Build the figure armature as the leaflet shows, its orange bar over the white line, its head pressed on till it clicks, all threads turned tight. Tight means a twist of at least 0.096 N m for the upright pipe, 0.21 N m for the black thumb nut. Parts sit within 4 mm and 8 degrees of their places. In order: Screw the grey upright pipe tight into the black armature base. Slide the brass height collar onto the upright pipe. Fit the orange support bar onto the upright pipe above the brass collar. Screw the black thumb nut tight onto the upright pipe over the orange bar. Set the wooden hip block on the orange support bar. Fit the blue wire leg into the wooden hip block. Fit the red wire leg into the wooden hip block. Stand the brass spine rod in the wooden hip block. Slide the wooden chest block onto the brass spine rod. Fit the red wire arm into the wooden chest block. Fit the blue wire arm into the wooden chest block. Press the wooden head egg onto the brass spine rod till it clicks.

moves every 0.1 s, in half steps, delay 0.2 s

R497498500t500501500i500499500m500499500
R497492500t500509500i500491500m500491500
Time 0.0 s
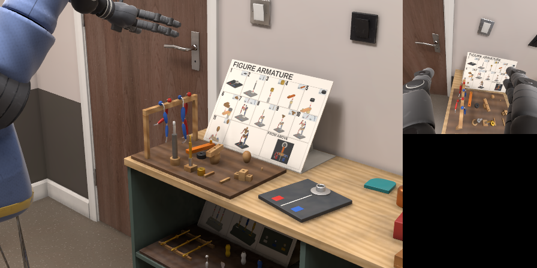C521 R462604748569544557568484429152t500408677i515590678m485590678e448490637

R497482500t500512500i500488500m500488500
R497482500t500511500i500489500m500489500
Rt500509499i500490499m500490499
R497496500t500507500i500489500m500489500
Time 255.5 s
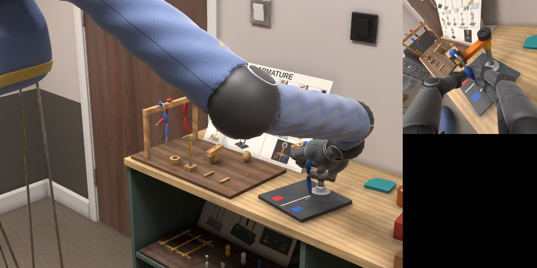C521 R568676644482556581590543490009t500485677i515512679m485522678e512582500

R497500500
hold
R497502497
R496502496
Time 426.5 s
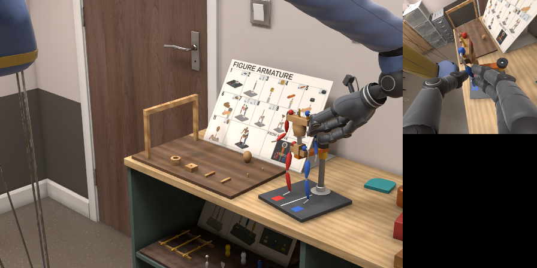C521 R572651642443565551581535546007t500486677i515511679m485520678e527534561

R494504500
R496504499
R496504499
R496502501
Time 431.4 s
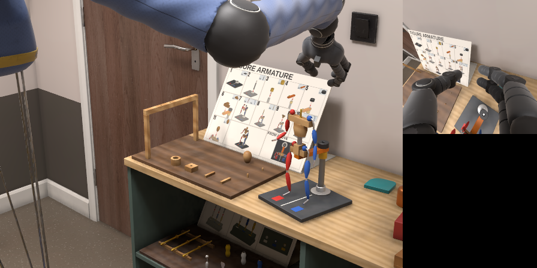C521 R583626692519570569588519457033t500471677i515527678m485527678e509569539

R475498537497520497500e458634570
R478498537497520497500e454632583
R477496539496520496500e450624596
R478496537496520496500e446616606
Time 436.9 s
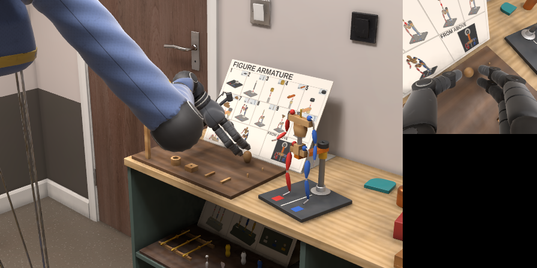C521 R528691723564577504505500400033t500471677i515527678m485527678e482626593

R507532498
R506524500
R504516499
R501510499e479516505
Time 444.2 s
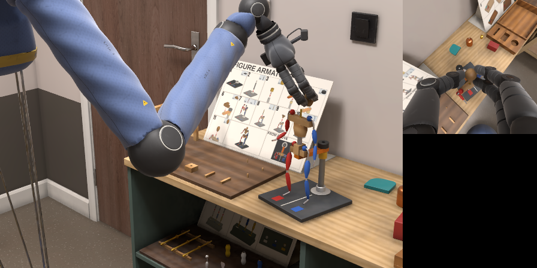C521 R566630655554584498487506401016t500479676i515518678m485518678e473627561

R480510503
R489510503
R496510501
R499510501t500518493i500485494m500488496
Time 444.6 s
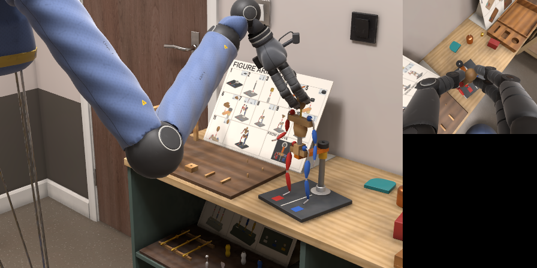C521 R562632656554584498488505401016t500479676i515518678m485518678e472626558

R499512501t500520492i500483493m500486495
Rt500522491i500481493m500484494
Rt500523490i500481493
hold
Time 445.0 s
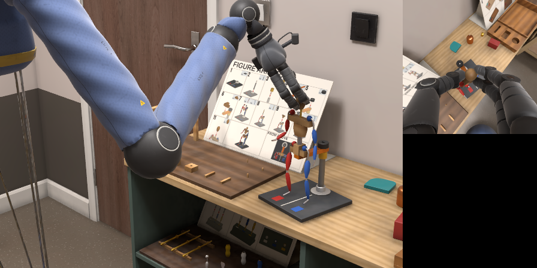C521 R562632656555584498488506401016t500480676i515518678m485517678e471626558

R497512500
hold
Rm500483493
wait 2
R497504500
R500496500
hold
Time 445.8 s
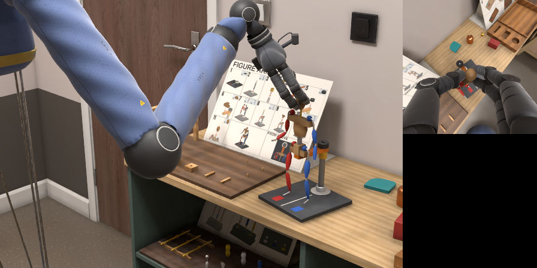C521 R561632656555584498488505401015t500480676i515518678m485517677e472626558

hold
R497504500
R497510500
R497512500
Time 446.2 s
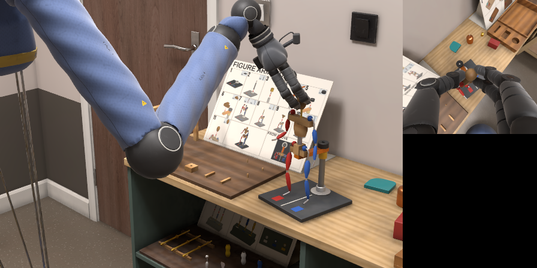C521 R562632656554584498488505401015t500480676i515518678m485517677e472626558

R497514500
hold
hold
hold
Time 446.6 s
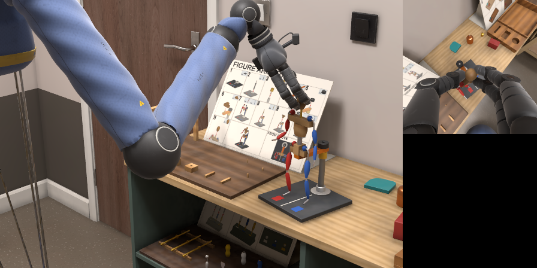C521 R562632656555584498488506401015t500480676i515518678m485517677e471627558

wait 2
R499504501
R500494500
R507486498
R511478497501502501500
R514478497t500518493i500485494m500487495
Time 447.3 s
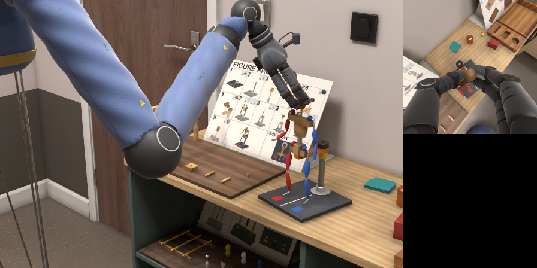C521 R562632656554584498488505401015t500480676i515518678m485517677e472627558

R514486497t500516494i500486495m500488496
hold
R503498500
hold
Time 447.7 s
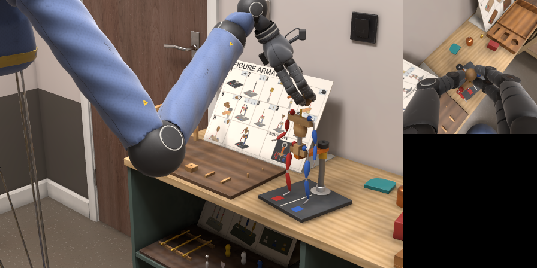C521 R566629655554584498487506401016t500479676i515518678m485517678e473627561

R497498500
hold
hold
hold
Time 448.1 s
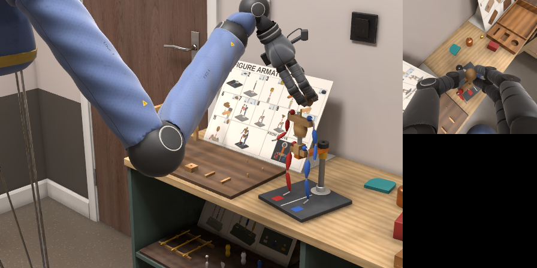C521 R567630655554584498487506401016t500479676i515518678m485518678e473627561

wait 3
R482500505
R468504508
R469508506499498499500
R480510503
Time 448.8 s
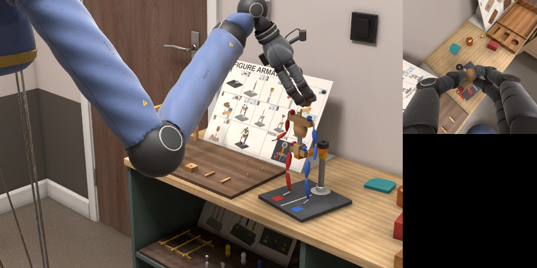C521 R564630656554584498487506401016t500479676i515518678m485518678e473626559

R489512503
R494510503
R496510501t500517493i500485495m500487495
R499512501t500520492i500483494m500485494
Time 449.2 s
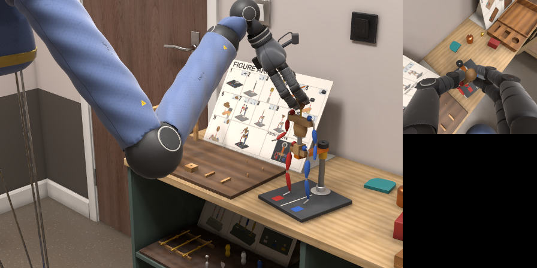C521 R561632656555584498488505401016t500480676i515518678m485518678e472626558

R500512500t500522490i500482493m500483493
Rt500523490i500481493
Rm500483493
hold
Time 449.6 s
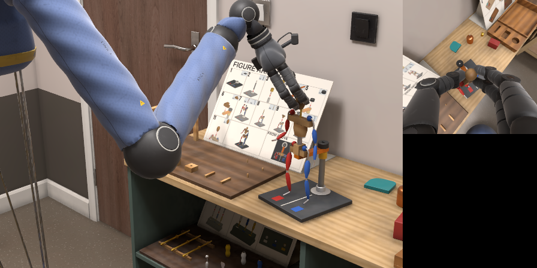C521 R561632656555584498488506401015t500480676i515518678m485517677e471626558

R497512500
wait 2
R499502501
R500492500
R507484498
R514478497501502501500e506502514
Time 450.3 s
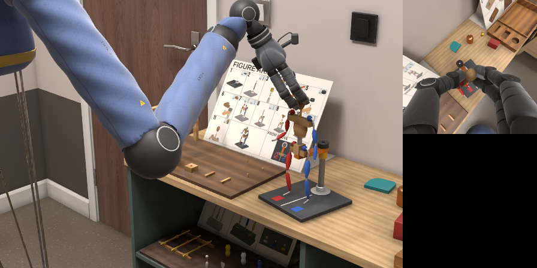C521 R562632656554584498488505401015t500480676i515518678m485517677e472626558

R517480497t500518493i500484494m500487495e506502517
R515486495t500516494i500486495m500488496
R510494498
R503498500
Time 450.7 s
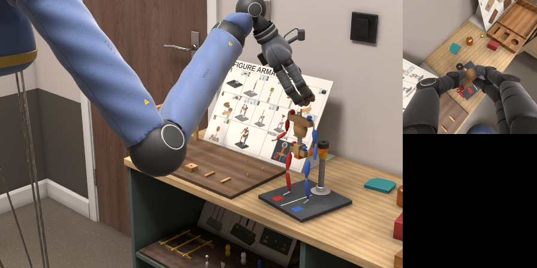C521 R565629655554584498487506401016t500480676i515518678m485517677e473626559

hold
R497498500
hold
hold
hold
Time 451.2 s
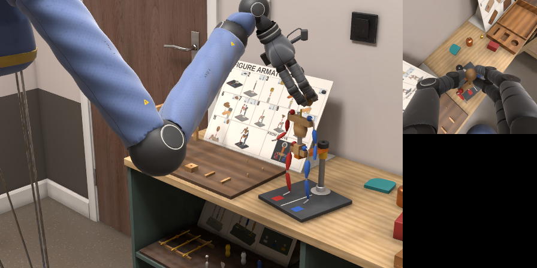C521 R567630655554584498487506401016t500480676i515519678m485518678e473626560

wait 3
R482500502
R469504506
R470508505
R480510503499498499500
R490510502
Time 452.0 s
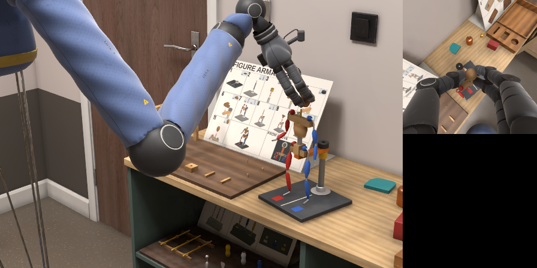C521 R564630655554584498487506401016t500480676i515519678m485518678e473626559

R496510501500500500500
R499510501t500517493i500485494m500487495
R499512501t500520492i500483494m500485494
Rt500522491i500482493m500484494
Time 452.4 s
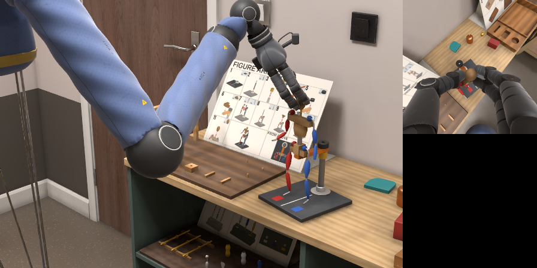C521 R562632656554584498488505401016t500480676i515519678m485517678e472626557

Rt500523490i500481493m500483493
hold
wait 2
R497500500
R500492500
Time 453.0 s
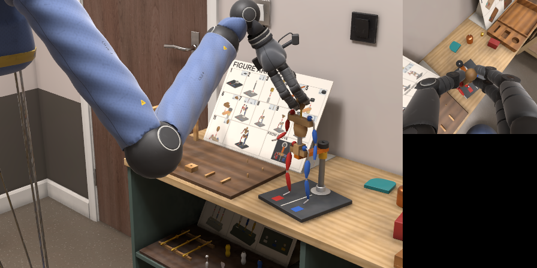C521 R562632656555584498487506401015t500480676i515518678m485517677e472626557

R507484498
R513478498t500520491i500482493m500485494
R517478497t500516494i500486495m500488496
R517486497501502501500
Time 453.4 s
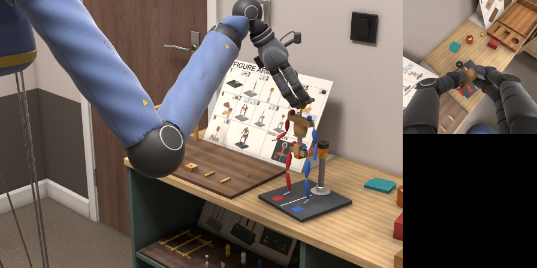C521 R564630656554584498487505401015t500480676i515518678m485517677e473626558

hold
R501500501
R499500501500500497500
R497498500
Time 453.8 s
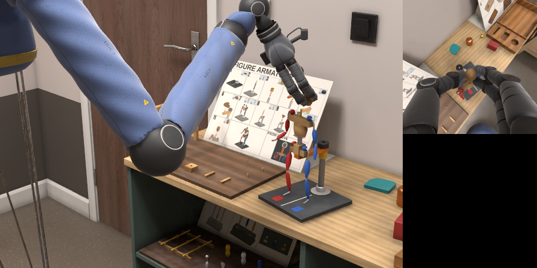C521 R566629655553585498487506401016t500480676i515519678m485517678e473626561

hold
hold
hold
hold
hold
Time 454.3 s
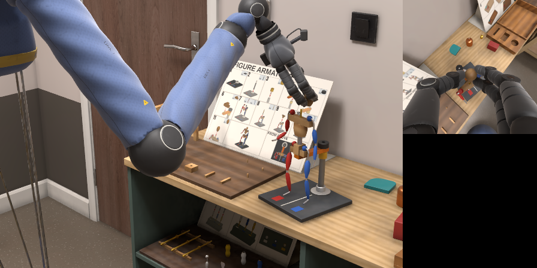C521 R566630655554584498487506401016t500480676i515519678m485517678e473626560

hold
R482500505
R469504509499498501500
R471508510
R480510509
R490510504
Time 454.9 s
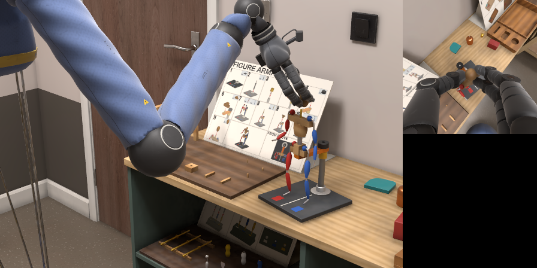C521 R563631656554584498487506401016t500480676i515519678m485517678e473626559

R494510500
R497510500t500517493i500485495m500487495
R497512500t500520492i500483494m500485494
Rt500522490i500482493m500484493
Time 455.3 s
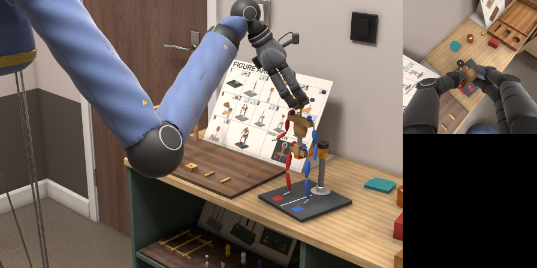C521 R561632657554584498487506401016t500480676i515518678m485517678e472626558

R499512501t500523490i500481493m500483493
hold
hold
hold
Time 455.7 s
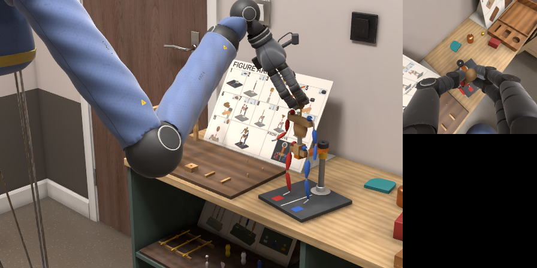C521 R561632657554584498488506401015t500480676i515518678m485517677e472626558

R499500499
R501490499
R508484497
R513478496t500521491i500482493m500485494
R515480493501502499500t500516494i500486495m500489496
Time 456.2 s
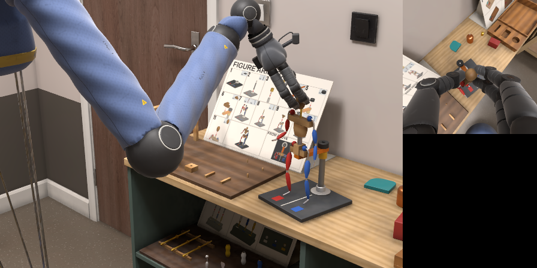C521 R562632657554584498488505401015t500480676i515518678m485517677e473626559

R515486493
R510494496m500488496
R503498500
R499500501
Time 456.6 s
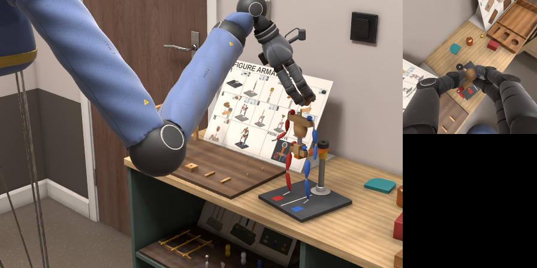C521 R566629655554584498487506401016t500480676i515519678m485517678e473626560

hold
hold
hold
hold
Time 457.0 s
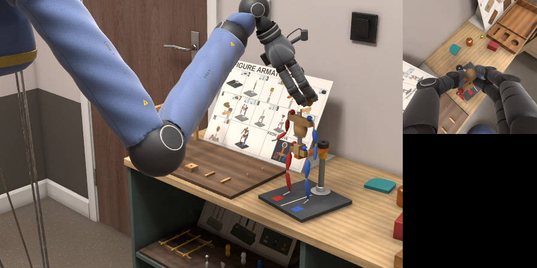C521 R567630655554584498487506401016t500480676i515519678m485517678e473627561

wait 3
R483500503
R469504506499498499500
R472508506
R482510505
R492510503
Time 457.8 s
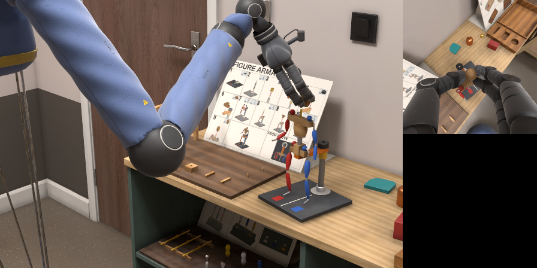C521 R564630656554584498487506401016t500480676i515519678m485517678e473626559

R496510501
R497508500
R497504500
R496500501
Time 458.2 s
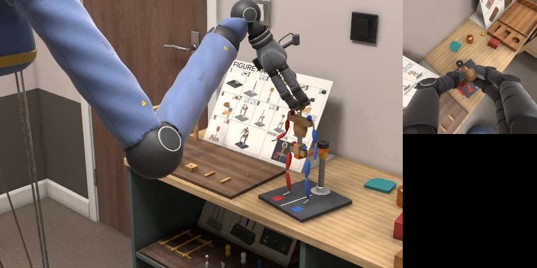C521 R562633656554584498488506401016t500480676i515519678m485517678e472627558

R496498501
hold
hold
hold
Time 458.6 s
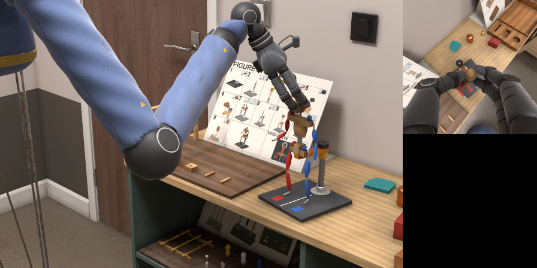C521 R562634656554584498488506401016t500480676i515519678m485517678e471627558

R497502500
R497508497
R497510497
R497508500
R497508500t500517493i500485494m500487495
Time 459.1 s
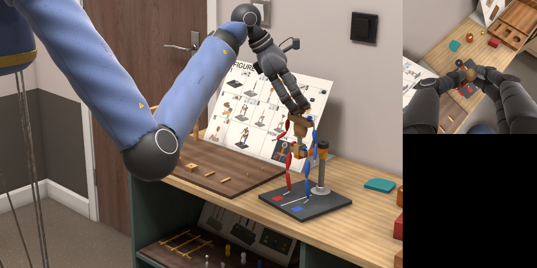C521 R562636656554584498488506401016t500480676i515519678m485517678e470628558

R497512500t500520492i500483493m500485494
R499514501t500522491i500481493m500484493
R499514501t500523490i500481493m500483493
hold
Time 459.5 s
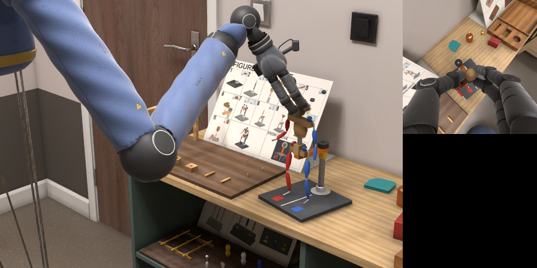C521 R562636655555584498488506401015t500480676i515518677m485517677e469628558

hold
R497506503
R497498503
R499498501
hold
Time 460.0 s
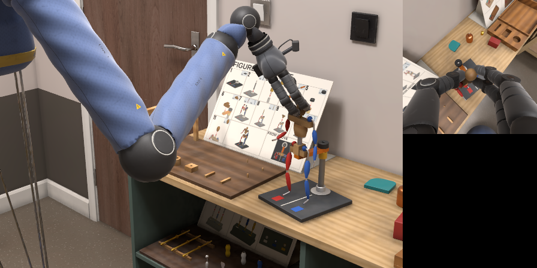C521 R562636655555584498488506401015t500480676i515518677m485516677e469628558

hold
hold
R496498501
hold
hold
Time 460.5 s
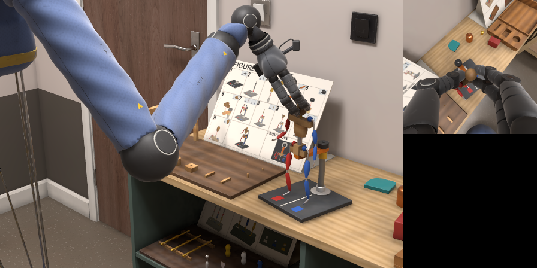C521 R562636655554584498487505401015t500480676i515518678m485517677e469628558

R497494503
R496490501
R496490501t500521491i500482493m500485494
R496490501t500518492i500484494m500487495
Rt500516494i500486495m500489496
hold
